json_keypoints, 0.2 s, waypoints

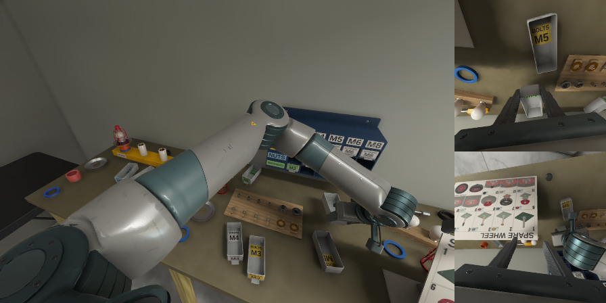R 570 -198 301, 50 3 -87, -5 100 0, 68. L 674 -8 75, 44 23 -87, -47 88 -1, 51. Base. Head 38 34. Camera 126 53 628, 65 52 -56, 62 -78 0
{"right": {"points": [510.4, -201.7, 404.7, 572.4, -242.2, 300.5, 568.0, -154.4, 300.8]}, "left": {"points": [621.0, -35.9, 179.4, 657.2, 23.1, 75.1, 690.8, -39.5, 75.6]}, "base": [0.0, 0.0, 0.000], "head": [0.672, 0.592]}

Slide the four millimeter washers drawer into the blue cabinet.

{"right": {"points": [508.4, -195.5, 403.5, 570.3, -236.1, 299.3, 565.9, -148.2, 299.6]}, "left": {"points": [594.1, -27.6, 192.3, 636.1, 24.1, 88.1, 661.2, -30.4, 88.4]}, "base": [0.1, 0.0, 0.000]}
